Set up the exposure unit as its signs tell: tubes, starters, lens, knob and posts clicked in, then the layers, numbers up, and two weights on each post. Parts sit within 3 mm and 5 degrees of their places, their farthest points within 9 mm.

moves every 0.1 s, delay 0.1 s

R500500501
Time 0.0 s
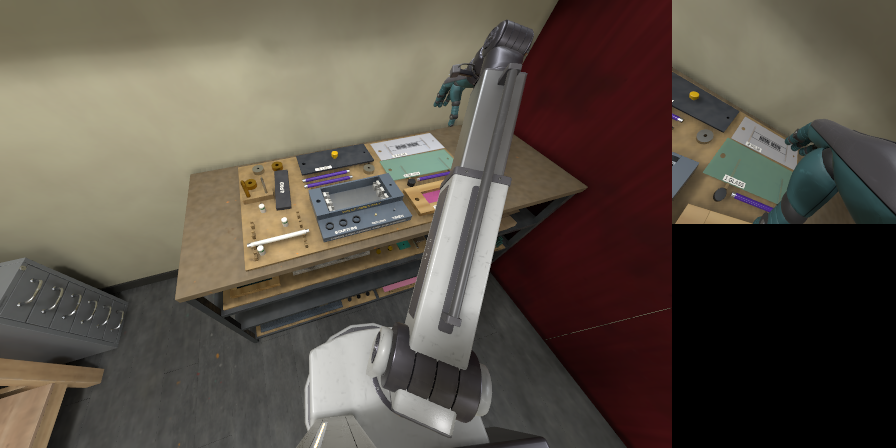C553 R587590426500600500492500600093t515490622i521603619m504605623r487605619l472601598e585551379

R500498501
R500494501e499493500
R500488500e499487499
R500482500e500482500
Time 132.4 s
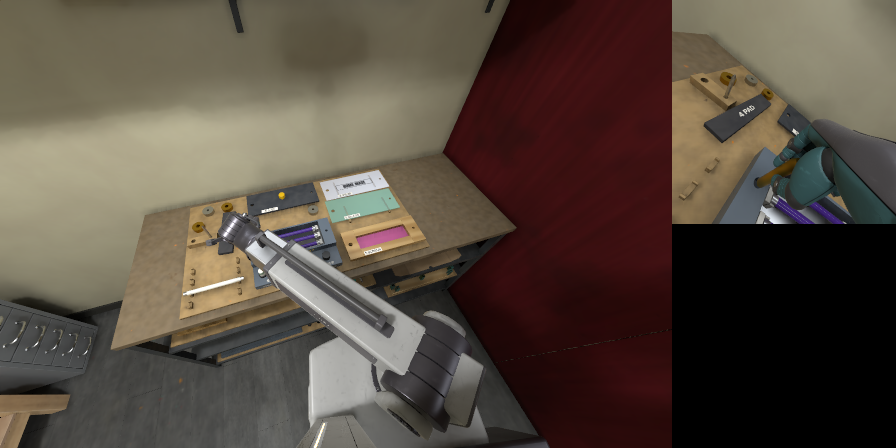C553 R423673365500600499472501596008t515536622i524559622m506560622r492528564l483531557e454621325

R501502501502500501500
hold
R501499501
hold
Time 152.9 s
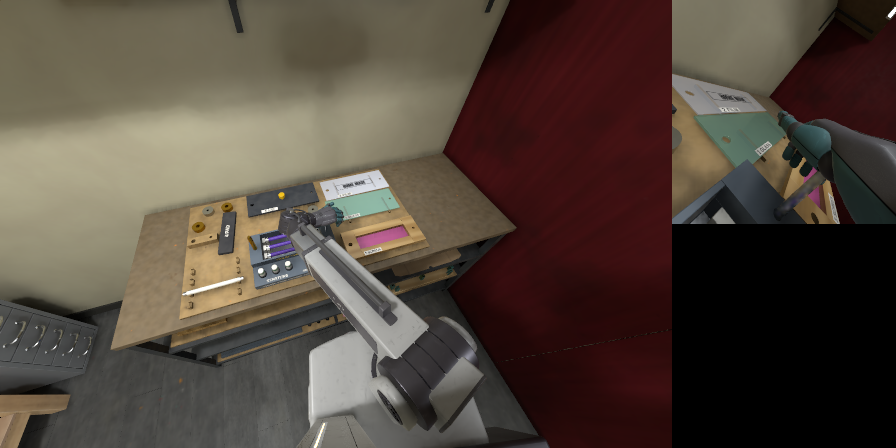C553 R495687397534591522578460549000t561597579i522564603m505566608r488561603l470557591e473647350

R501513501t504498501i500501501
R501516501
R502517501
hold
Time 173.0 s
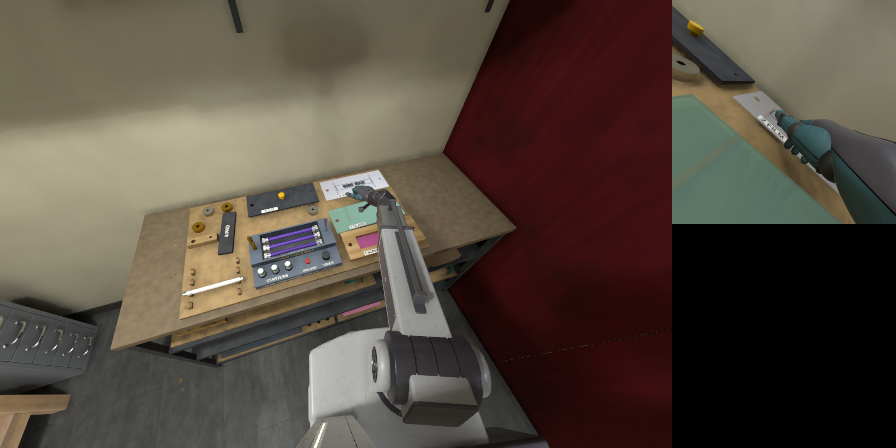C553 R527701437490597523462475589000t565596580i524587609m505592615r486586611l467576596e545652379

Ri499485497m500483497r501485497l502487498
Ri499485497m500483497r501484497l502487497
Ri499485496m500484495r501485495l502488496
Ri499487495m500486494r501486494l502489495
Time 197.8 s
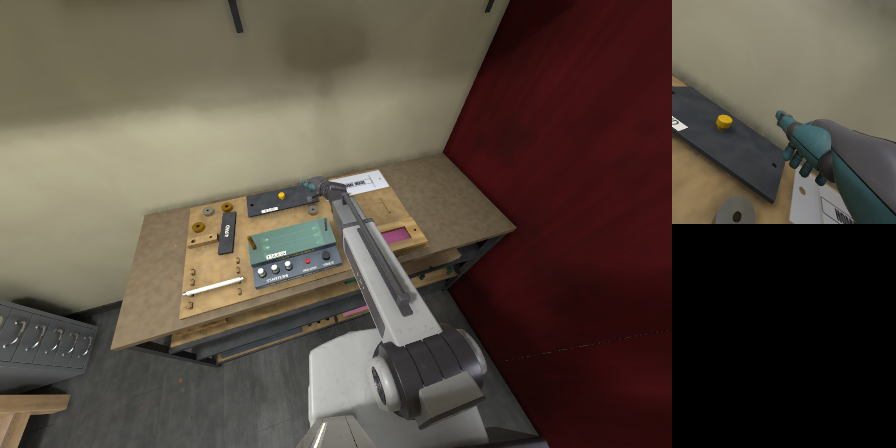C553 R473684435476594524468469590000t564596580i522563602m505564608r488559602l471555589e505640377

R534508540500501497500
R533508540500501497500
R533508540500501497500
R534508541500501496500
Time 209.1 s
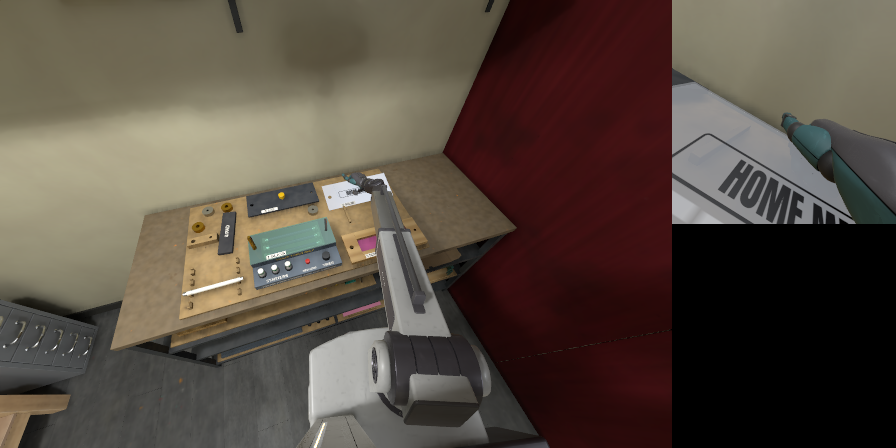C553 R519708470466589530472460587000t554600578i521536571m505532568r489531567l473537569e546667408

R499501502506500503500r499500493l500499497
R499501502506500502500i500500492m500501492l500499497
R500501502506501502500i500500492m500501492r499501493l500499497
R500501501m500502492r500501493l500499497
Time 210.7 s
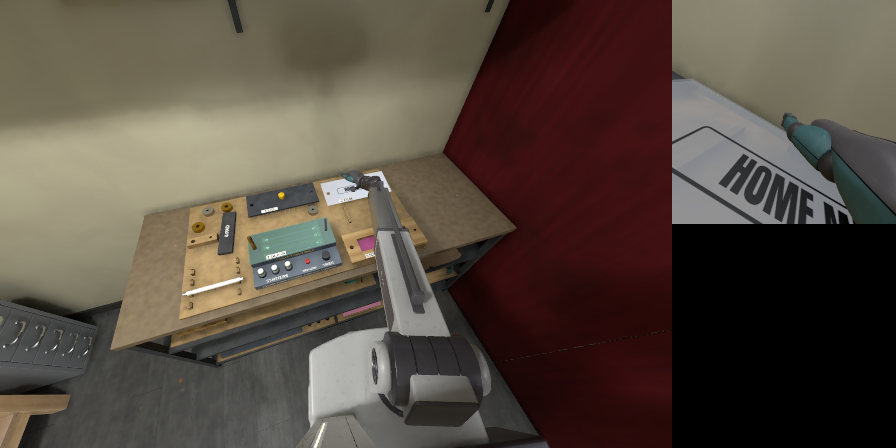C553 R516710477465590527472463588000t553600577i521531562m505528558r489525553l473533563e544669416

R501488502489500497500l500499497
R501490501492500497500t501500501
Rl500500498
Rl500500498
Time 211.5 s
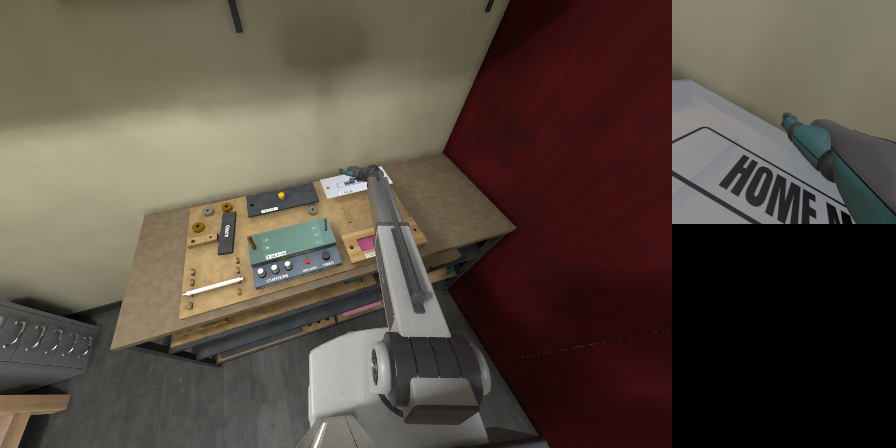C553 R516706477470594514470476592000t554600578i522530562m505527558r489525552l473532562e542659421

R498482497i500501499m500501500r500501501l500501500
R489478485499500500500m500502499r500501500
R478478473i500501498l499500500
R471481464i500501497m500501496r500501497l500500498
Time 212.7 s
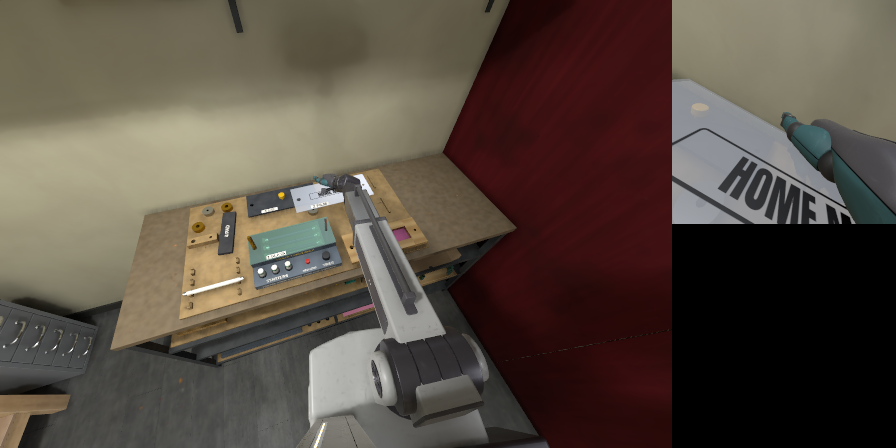C553 R487687440470594514471477593000t555600578i521530562m505527558r489525551l474531560e517642385

R468487460499500500500l500500497
R468487460t499501500
R468487461t498501499l499500497
R468487461l499500497
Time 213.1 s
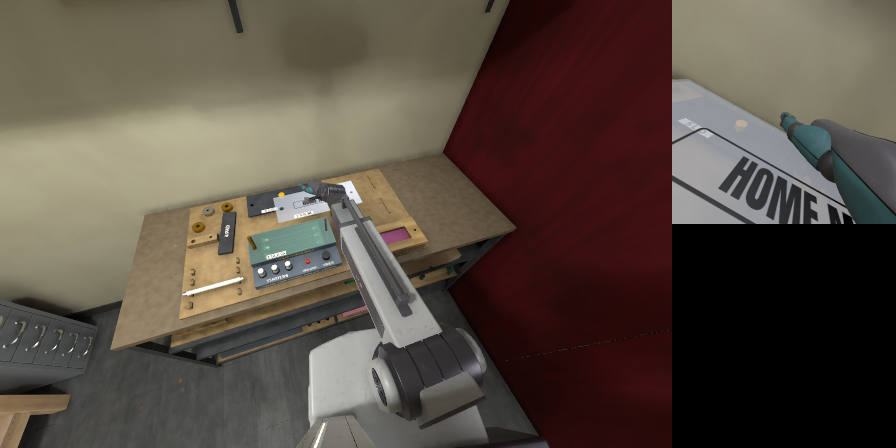C553 R469680423471595514472477593000t556599579i521530562m505527557r489525551l474530558e504636370

R468487460
R469487461l500500497
R469489461l500500497
R470497463l500500497
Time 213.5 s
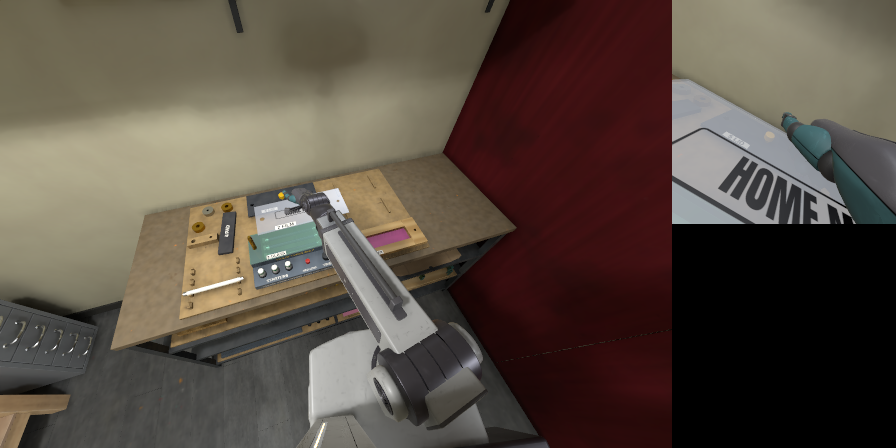C553 R455675406471595514472477593000t554600578i521530562m505527557r489525551l473529557e493632354

R473507467499500500500l500500497
R483515479l500500497
R494519492l500501497
R499513499l500501497
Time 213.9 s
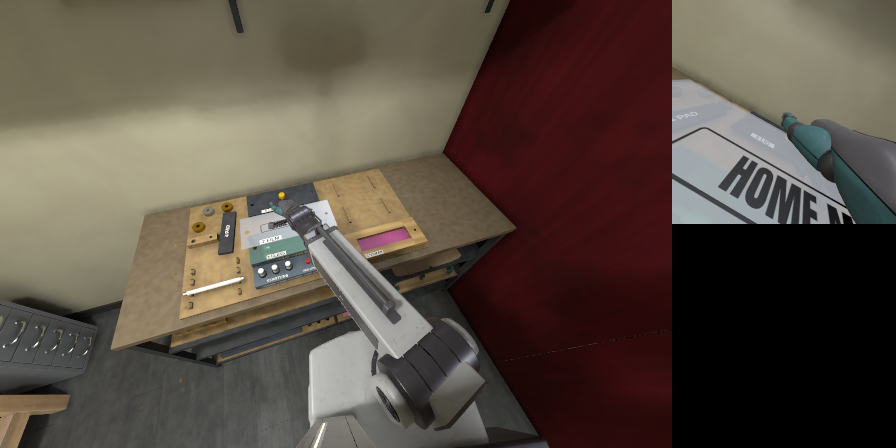C553 R449679391471595515473477594000t554600578i521530562m505527557r489525550l473528555e489633339

Rl500501497
R501500501
R502499501499500500500l500501497
Rl500501497
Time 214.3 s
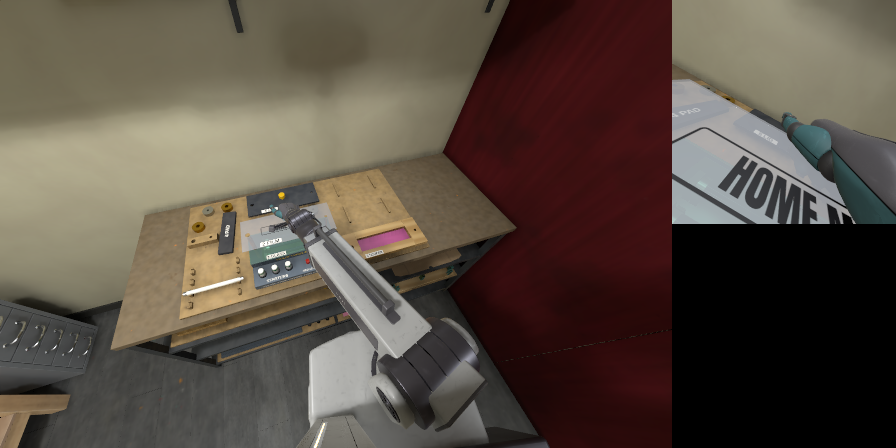C553 R449681391471595514473477594000t554600578i521530562m505527557r489525550l474528554e488636339

R501500501
R500501502l500501497
R500501503
R500501503l499501497
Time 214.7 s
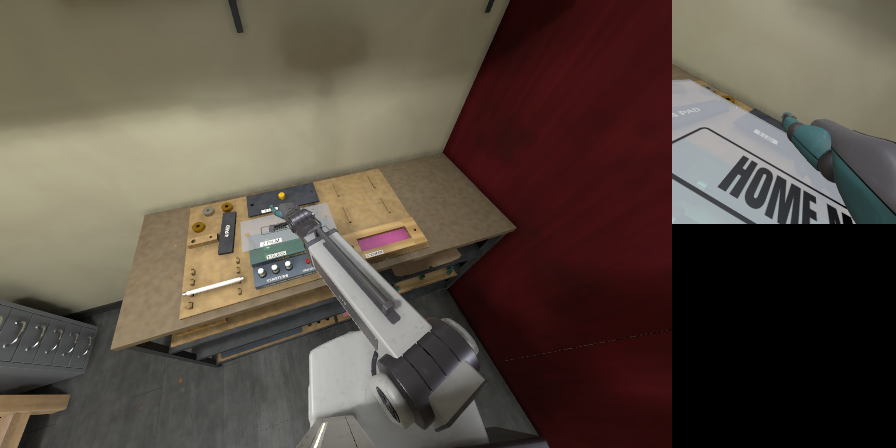C553 R449682391471595514473478594000t554600578i521530562m505527557r489525550l474528553e488636339

R500502502l499501497
R501505502
R501507501l500501497
R501509501l500501497
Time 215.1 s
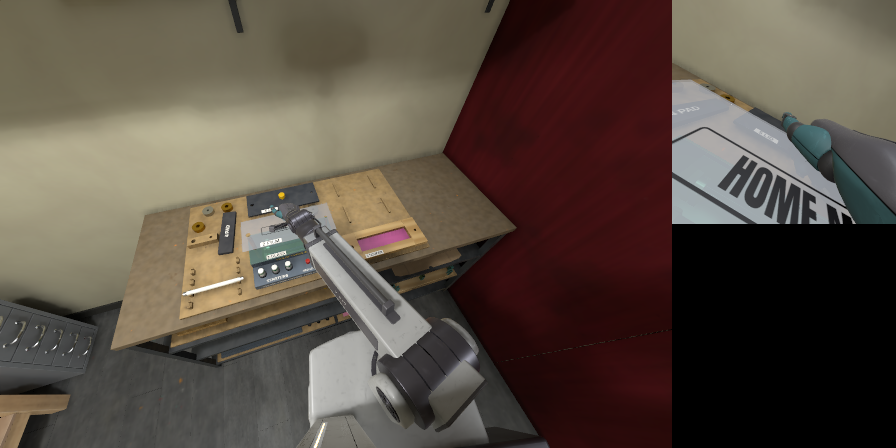C553 R449683392471595514473478594000t554600578i521530562m505527557r489525550l473527552e488637340

R501510501l500501497
R501510501l500501497
R501508501l500501497
R501505501
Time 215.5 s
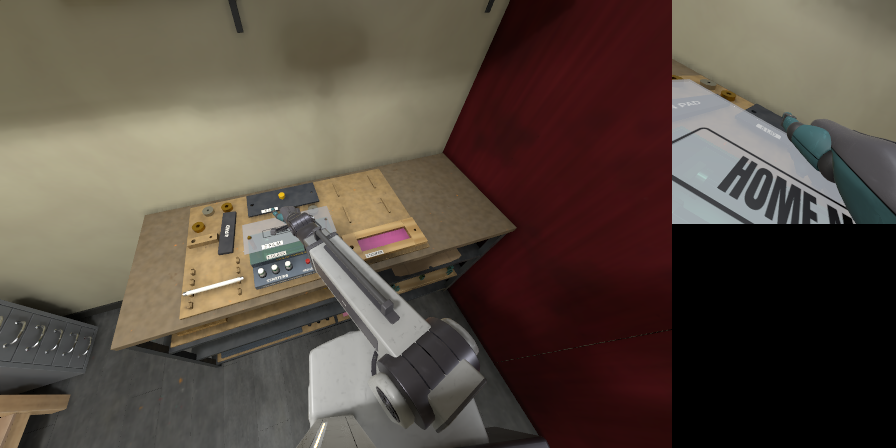C553 R449688392471595514473478594000t554600578i521530562m505527557r489525550l474527550e488641340

Rl500501497
hold
Rl499501497
Rl499501497
hold
Rl500501497
Rl500501497
Rl500501497
Rl500501497
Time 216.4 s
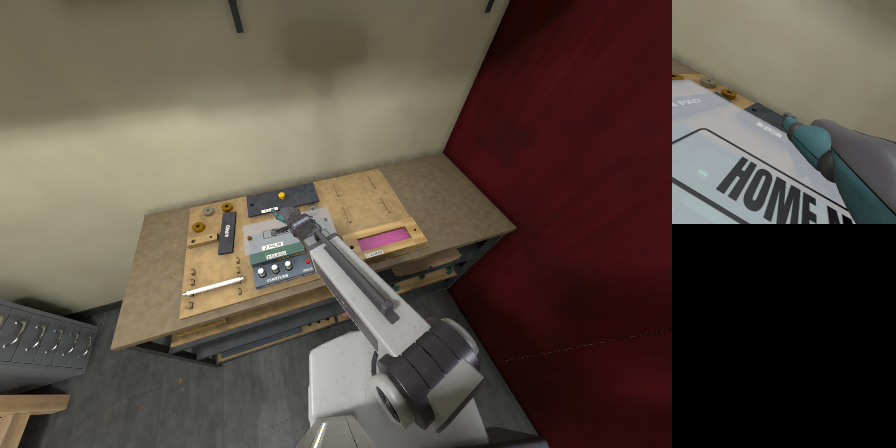C553 R449689392471595514473478594000t554600578i521530562m505527557r489525550l473526548e488642340

Rl500501497
hold
R501500502501500500500l500501497
R501502503503500501500
R500504503507500503500
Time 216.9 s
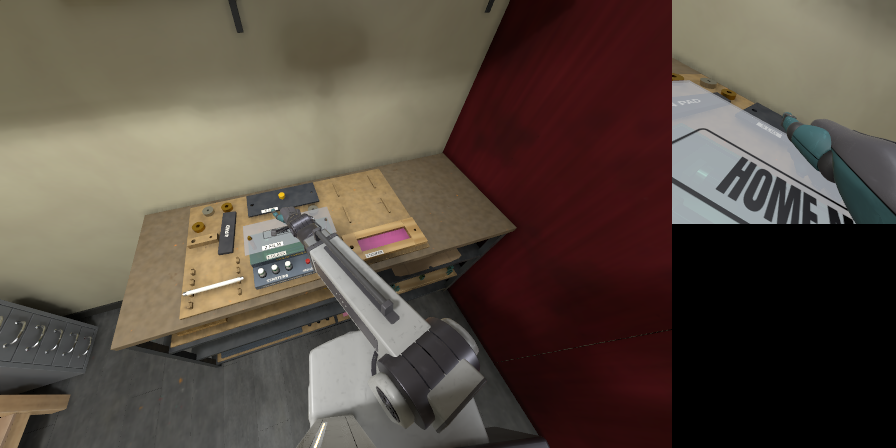C553 R449689392471594515473477593000t554600578i521530562m505527557r489525550l474526546e488642340

R500506505510500504500
R500506505511500504500
R500505504509500503500
R500503502505499502500
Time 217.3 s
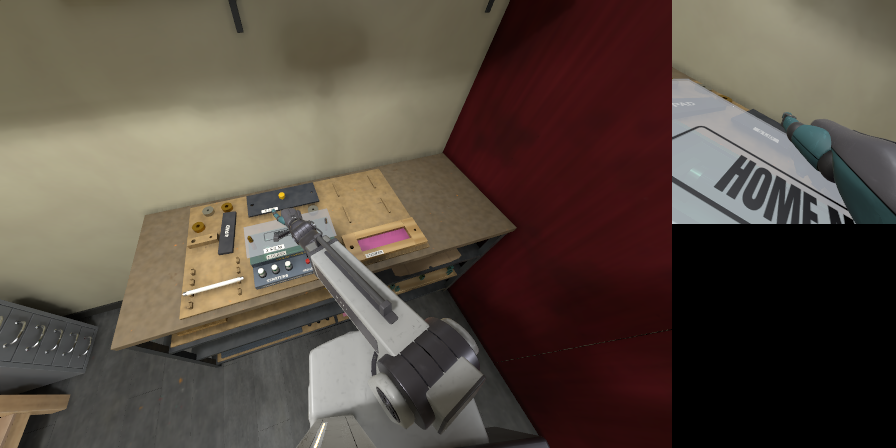C553 R448691394467591525474466590000t554600578i521530562m505527557r489525550l474526546e489649338

R500501501
hold
hold
R501500501500500500500i501501493m500503493r499502494
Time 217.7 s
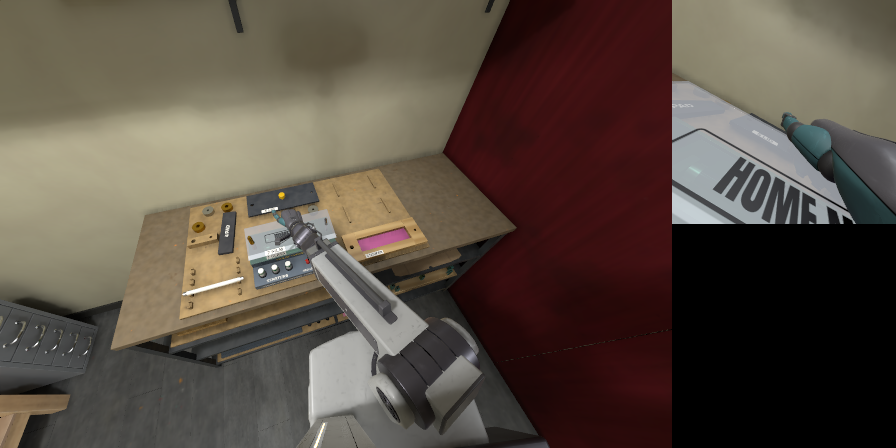C553 R448692395465588531474459587000t554600578i521530562m505527557r489525550l474526546e489651337

Rt502499501i500502503m500503505r500502506l500501507
Rt507497502i500510521m500512527r500510529l499509525
Rt508497502i500518529m500522539r500520539l498515530
R500500500t508497501i500517525m500519532r499523535l498518528
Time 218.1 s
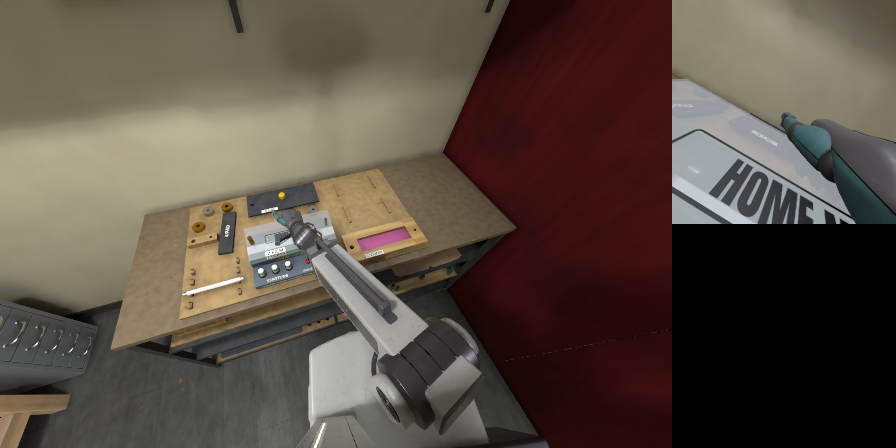C553 R448692395465588532474458587000t555600578i522530562m505528559r489525552l474527549e489651337

Ri500515517m499513517r499517519
Rt502499500i500513511m499508507r499508508
hold
Ri500501500l500501501
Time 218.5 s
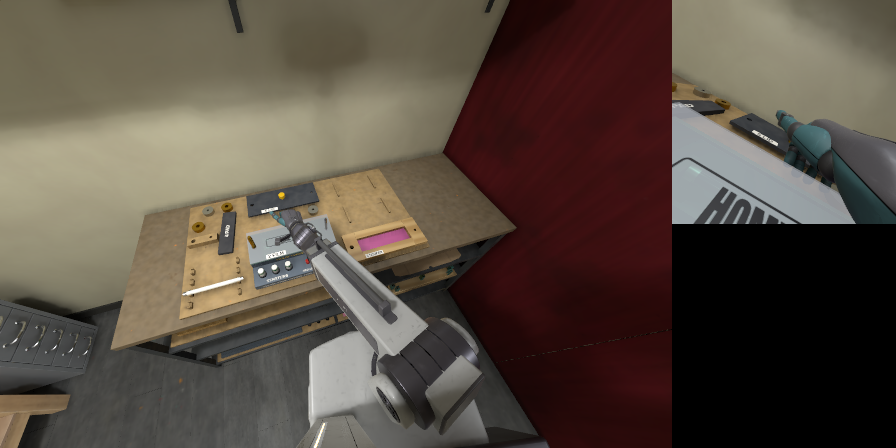C553 R448692395465588531474459587000t564596579i522552594m505549596r489548592l472545581e489651337

Ri500497497
Ri500496497
Ri500498498m501501501r499500500
hold
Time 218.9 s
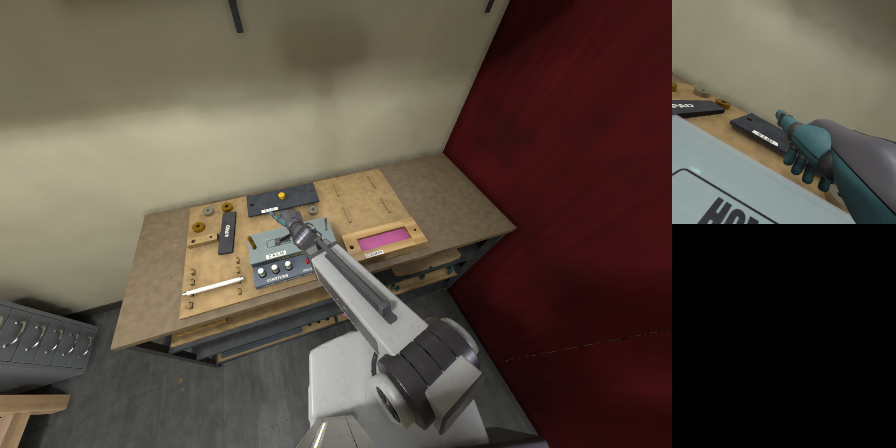C553 R448692395465588531474459587000t564596580i522553594m505552597r489548593l472546582e489651337

R501500502
hold
hold
Ri501500500m499500500l499501500
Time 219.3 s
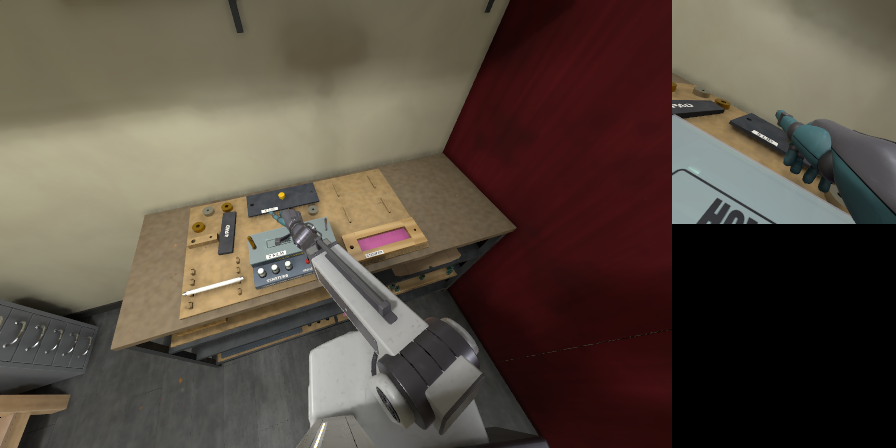C553 R448692395465588531474459587000t564596580i522552593m506553598r488549594l472545582e489651337

R501501499
R502501497
R502501496
R502502497
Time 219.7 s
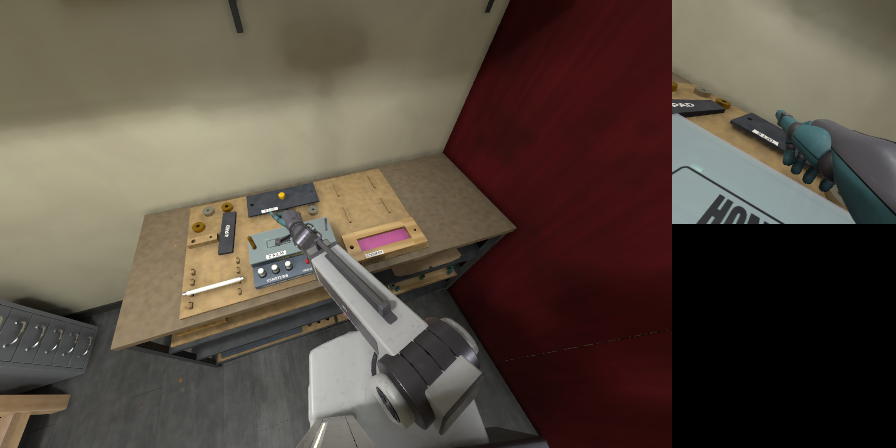C553 R448692394465588531474459587000t564596580i523552593m505553598r488549593l471546582e489651337

R501503499
R501503501
R500502503i499500500r500499500l501499500
R500501505
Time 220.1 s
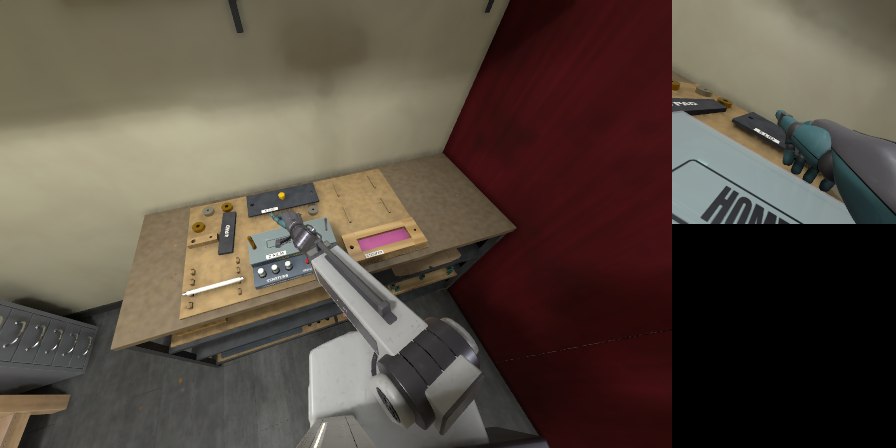C553 R444693396464588531473459587000t564596580i523552593m505553598r488549593l471546582e486652339

R499497506
R499493506
R500485505l500501501
R501478503
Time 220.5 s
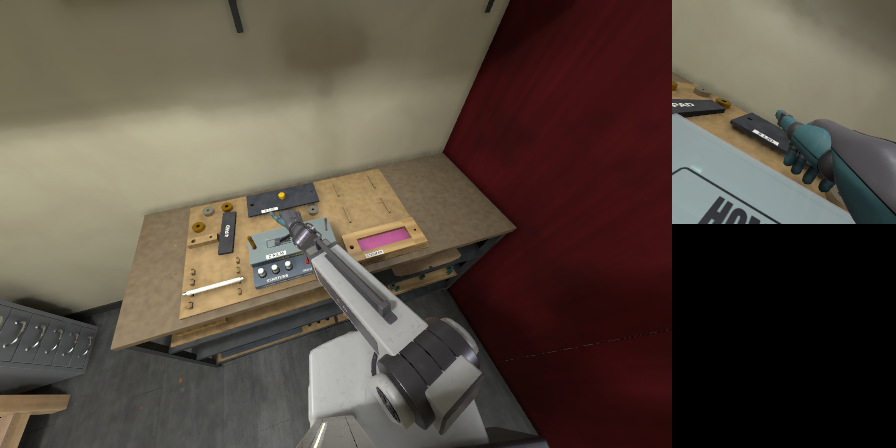C553 R448692395465588531474459587000t564596580i522552593m505553598r488548593l472545582e489651337

R501477502
R501480502
R501488502r501500500l499501500
hold
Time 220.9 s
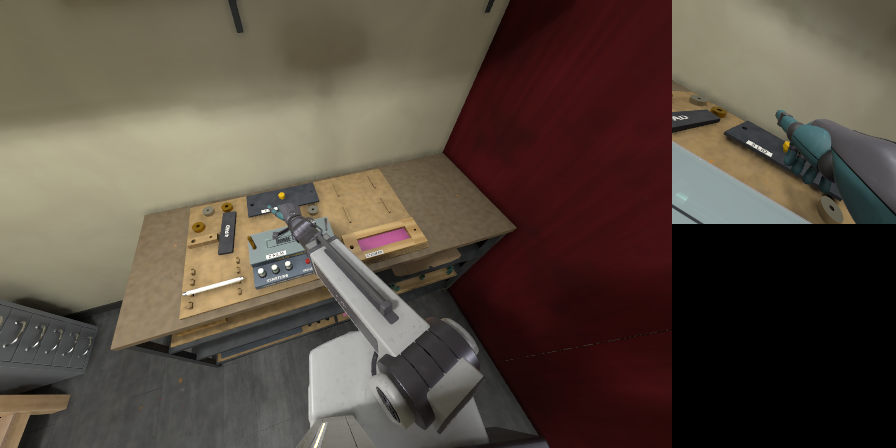C553 R448683396465588531474459587000t564596580i522552593m505553598r488548594l472544582e489644338

hold
R500490501
R499479503m501499499
R493472513r500501500
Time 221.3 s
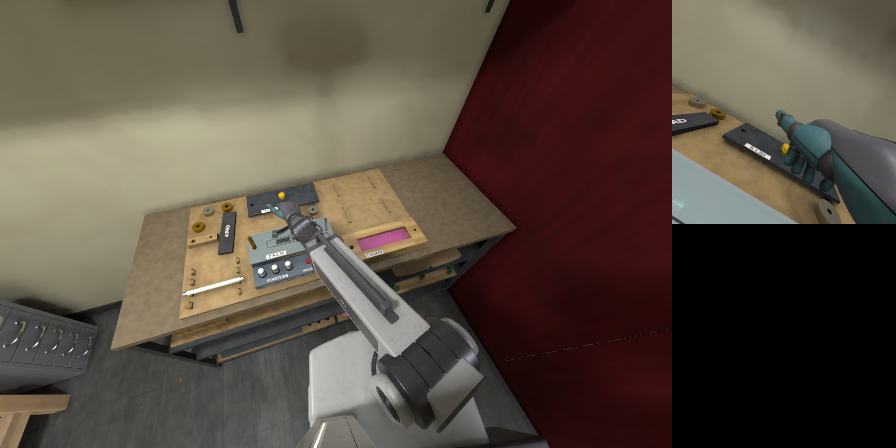C553 R447680396465588531474459587000t564596580i522552593m505553598r489548593l471546582e489642338

R486472521
R487486520m499500500l501500500
R492501514i501500500
R497505507
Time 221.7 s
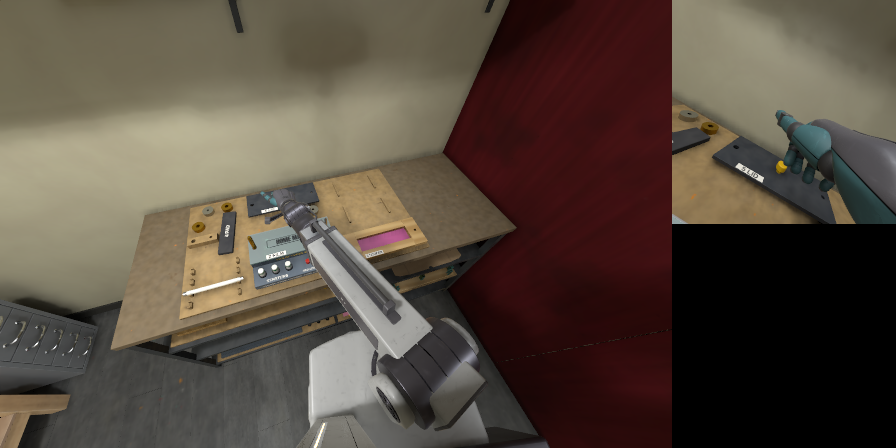C553 R439670404465588531473459587000t564596580i522551593m506552598r489549593l471546582e481634347

hold
R501500501
hold
Ri499500501
Rt507490506i499503507m500501502r500500501
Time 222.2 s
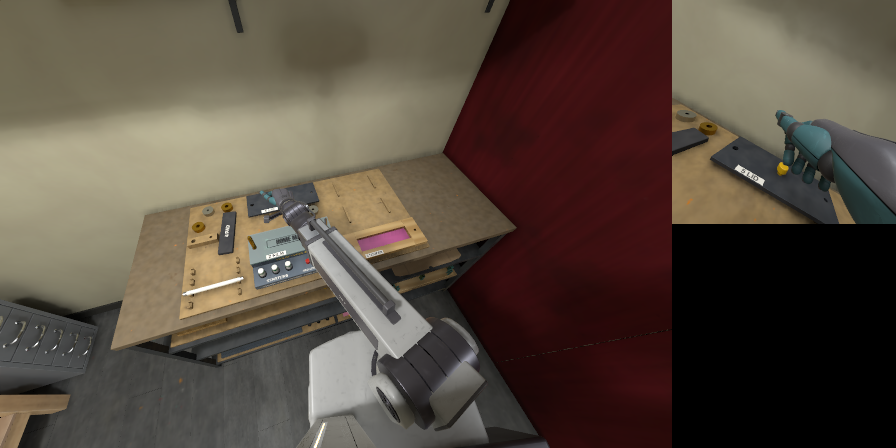C553 R442672404465588531474459587000t564596580i523551593m505553598r489549593l472546582e484635345

Rt511463524i500514520m499511513r500506510l500501504
Rt495433539i501536527m498529523r500523524l501514516
Rt459413538i499547519m498542522r499545526l501536521
Rt446426522i499536507m500540512r499547517l501547514
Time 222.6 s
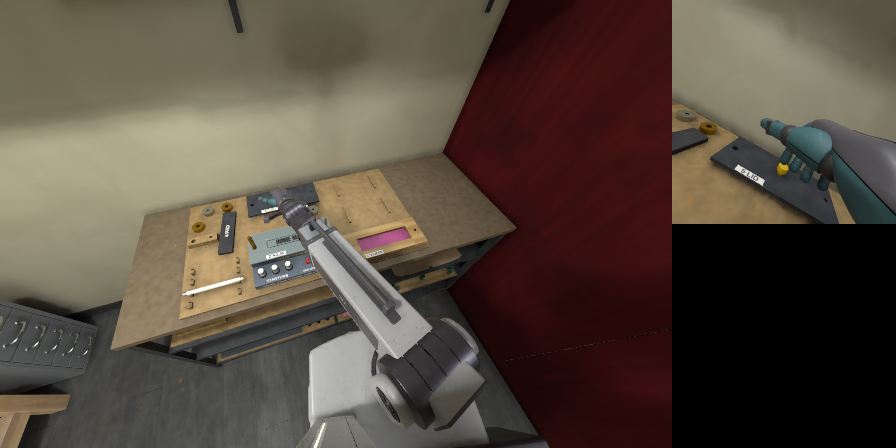C553 R442672404465588531474459587000t574565601i522564613m504563610r489555604l472548587e484635345

Rt456457507m501525503l499542501
Rt475479497i500508498m501514500
Rr500508498l500510496
Ri500503499l500504498
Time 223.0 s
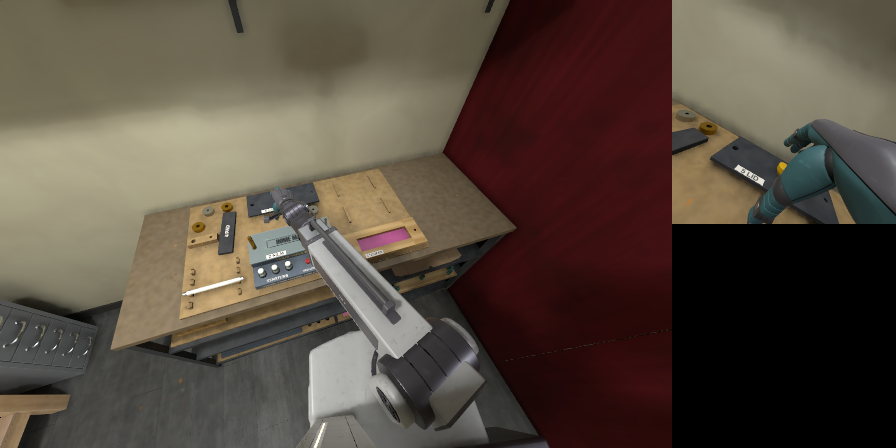C553 R442672404465588531474459587091t521495624i521601620m504602623r488601621l471598600e484635345

Rt498497499 B500503500
B499508500
Rt499499500 B497514500
B496519500
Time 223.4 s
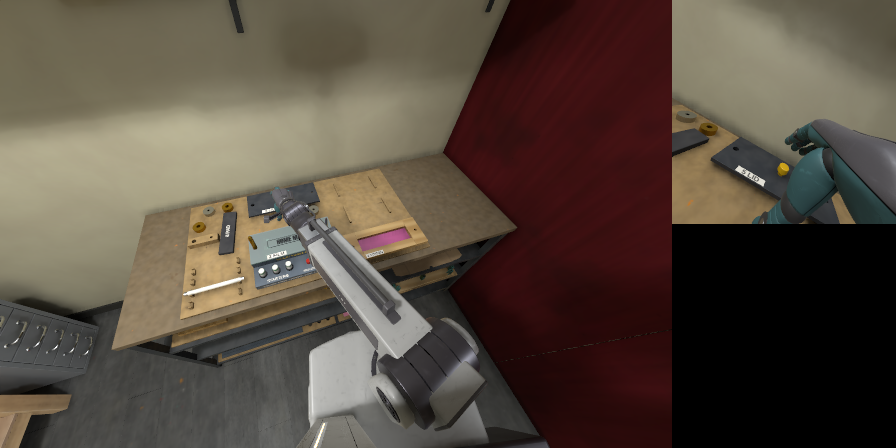C553 R441672404464588531474459587093t516490622i521604619m504605623r488606620l471602598e483635345

B495524500
B494529501
B493534501
B492539500
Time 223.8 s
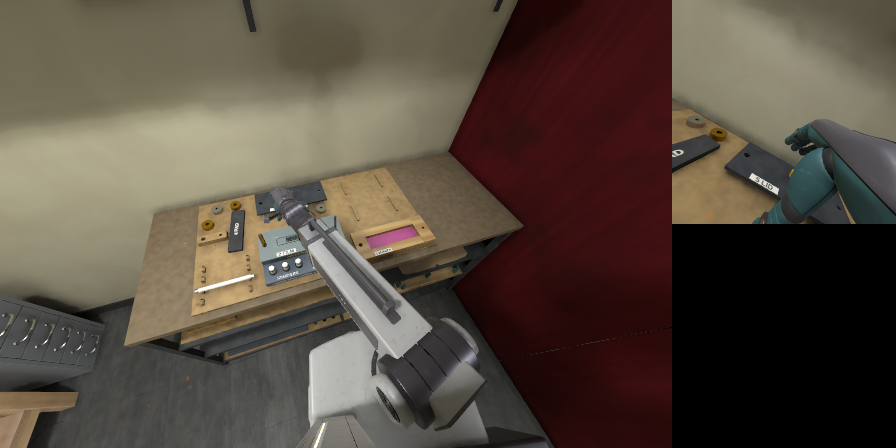C553 R438673403464588531473459587093t515490622i521604619m504605623r488606620l471602598e480637345

B491543500
B490547501
B489549501
B489552500
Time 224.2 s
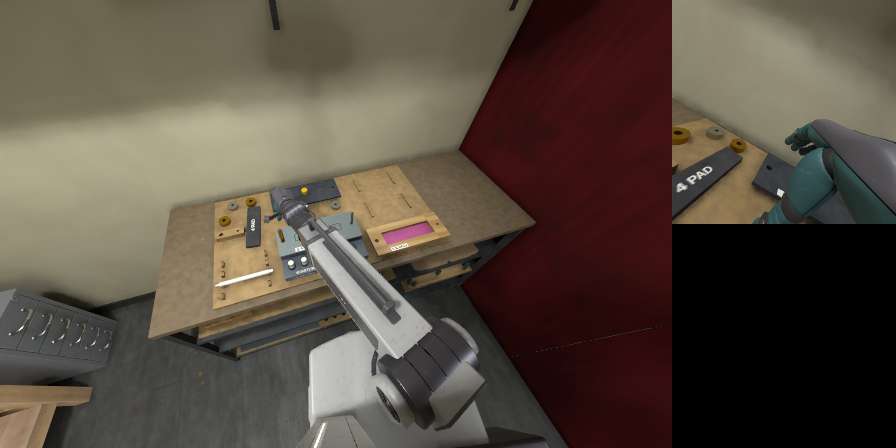C553 R438674405464588531473459587093t515490622i521604619m504605623r488606620l471602598e478637345

B489554500
B489556501
B488557501
B488558501
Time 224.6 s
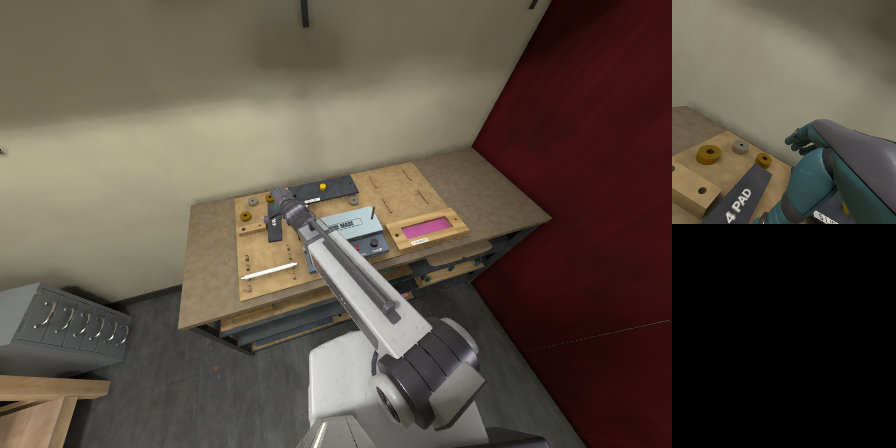C553 R433674408465588531474459587093t515490622i521604619m504605623r488606620l471602598e475637349

B488557501
B488557501
B489555500
B489554500
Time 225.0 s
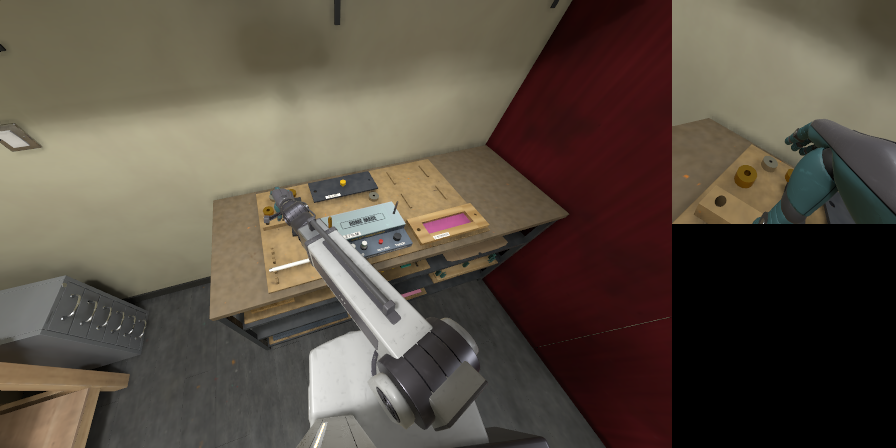C553 R438673403464588531472459587093t515490622i521604619m504605623r488606620l471602598e481637345

B489551501
B490548501
B491545500
B492541500
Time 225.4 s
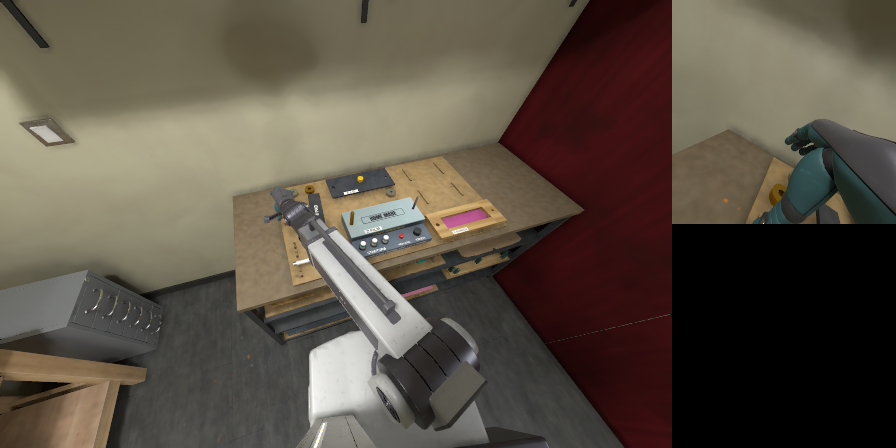C552 R440671407465588531474459587093t515490622i521604619m504605623r488606620l471602598e479635347

B492536501
B493532501
B494527500
B496522500
